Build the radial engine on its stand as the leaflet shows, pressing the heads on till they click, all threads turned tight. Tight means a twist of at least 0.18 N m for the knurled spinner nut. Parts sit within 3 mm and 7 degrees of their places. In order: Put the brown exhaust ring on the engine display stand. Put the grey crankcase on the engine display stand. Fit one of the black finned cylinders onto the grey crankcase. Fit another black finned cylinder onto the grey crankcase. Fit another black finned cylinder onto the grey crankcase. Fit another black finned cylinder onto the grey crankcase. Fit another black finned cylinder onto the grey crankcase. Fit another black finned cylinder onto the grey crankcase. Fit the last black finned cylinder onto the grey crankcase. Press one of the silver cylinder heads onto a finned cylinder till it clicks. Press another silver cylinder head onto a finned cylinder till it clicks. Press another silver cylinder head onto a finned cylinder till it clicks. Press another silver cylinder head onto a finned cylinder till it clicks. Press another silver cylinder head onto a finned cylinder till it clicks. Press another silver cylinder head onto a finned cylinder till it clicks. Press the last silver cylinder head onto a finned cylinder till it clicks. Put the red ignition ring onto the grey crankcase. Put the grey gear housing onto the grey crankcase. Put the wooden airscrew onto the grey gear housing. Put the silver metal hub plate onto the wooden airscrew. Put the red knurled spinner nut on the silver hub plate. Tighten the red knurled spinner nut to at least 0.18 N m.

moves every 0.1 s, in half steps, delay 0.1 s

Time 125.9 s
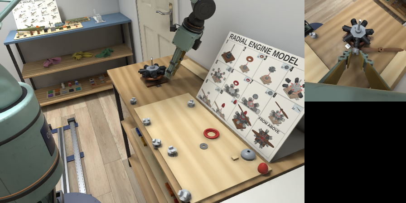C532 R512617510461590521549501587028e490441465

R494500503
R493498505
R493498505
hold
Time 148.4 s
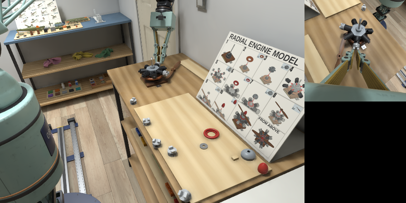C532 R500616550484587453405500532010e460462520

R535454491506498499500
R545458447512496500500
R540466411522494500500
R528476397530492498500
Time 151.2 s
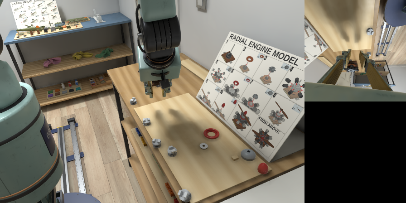C532 R495605441492579561401498490036e487422391

R462520416520492500500
R456530417516494501500
R462540448509496502500
R472544483
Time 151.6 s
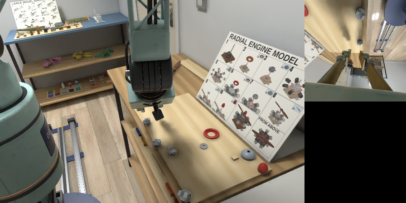C532 R487610426491571570401501486036e491431370

R486532503
hold
R500500502498498500500
R500500500
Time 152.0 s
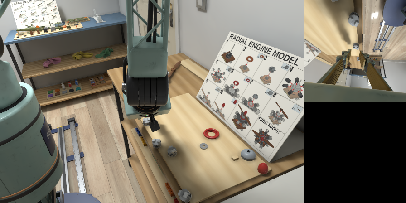C532 R485615425489570570401500485036e496438365

hold
R500502502
R500514508
R496528513
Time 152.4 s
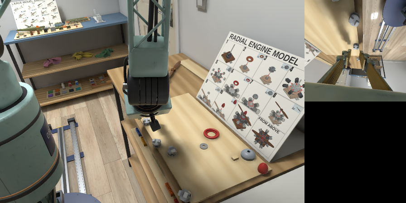C532 R485616426489570570401500485036e497439366

R497536517
R497534517
R499528514
R498520511
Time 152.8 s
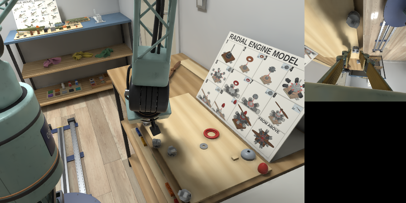C532 R484623429489570570401500484036e502446368

R499510506
hold
hold
hold
R500500498498500500490
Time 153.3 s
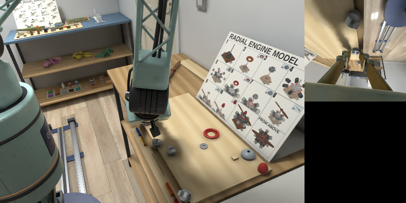C532 R484624430489570570401500485036e503447368

hold
hold
hold
hold
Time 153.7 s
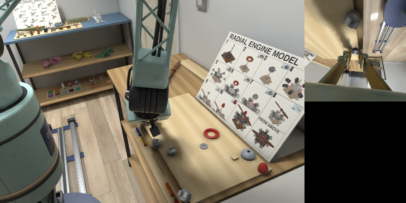C532 R484624430489571570401500485028e503447369

hold
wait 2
R499476504499500496500
R498450511499498492500
R492442536492490489500
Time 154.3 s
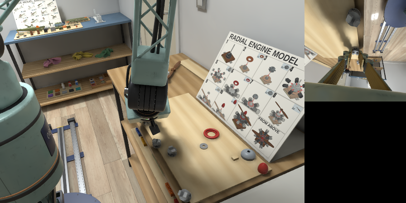C532 R484621431490571569401501484028e502445369

R491452561484482489500
R489466573477480488500
R489474563475480488500
R492484554477482486500
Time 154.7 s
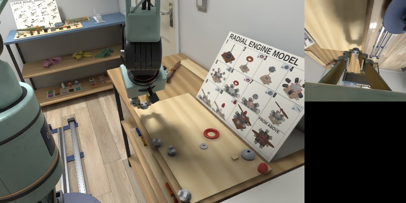C532 R482612442489580558404507472028e493428390

R492488554477482486500
R490488553477484486500
R491490550477484486500
R493490550477484486500
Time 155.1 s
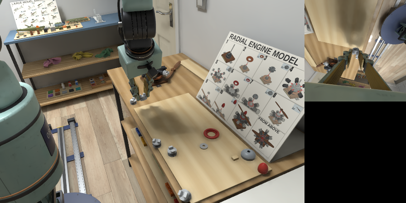C532 R480609455492591540410510457028e479414420

R493492552477484486500
R492492552479484486500
R492492552479484486500
R492492552479484486500
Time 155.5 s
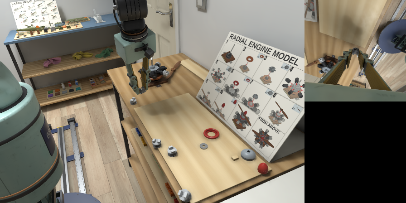C532 R478607466497597524417511445028e467408441

R492492554479484486500
R492492554481486485500
R490492557481486487500
R489492559481488485500
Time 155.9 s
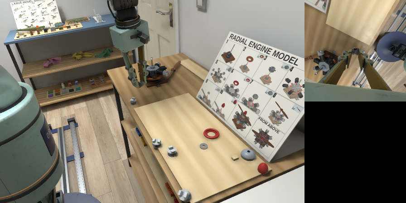C532 R476606477505599509425510435028e454406459

R489492563481488483500
R492492565482488481500
R494494566482490481500
R495494570484492481500
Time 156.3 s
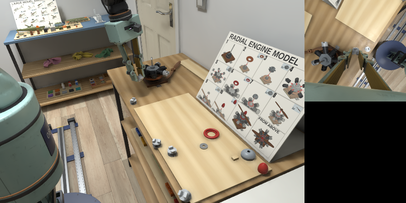C532 R474605490517598495432509427028e442407476

R494494574482492481500
R492496579482494479500
R489498581480496479500
R488500590479500477500
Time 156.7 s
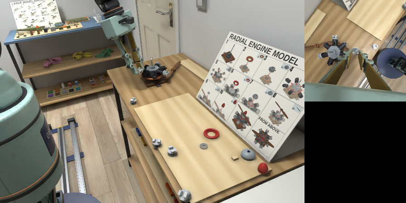C532 R472605507531593483436507424028e429412494

R486500600479504477500
R484504609477508476500
R484510611476514478500
R484514609478518480500
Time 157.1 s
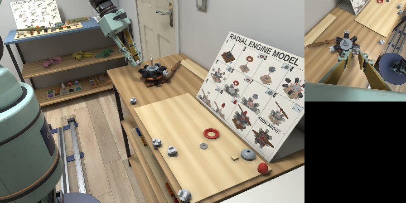C532 R469605529543583465432504427028e416426517

R487518606478522482500
R487526602481524485500
R492538599486522490500
R498548578491514494500
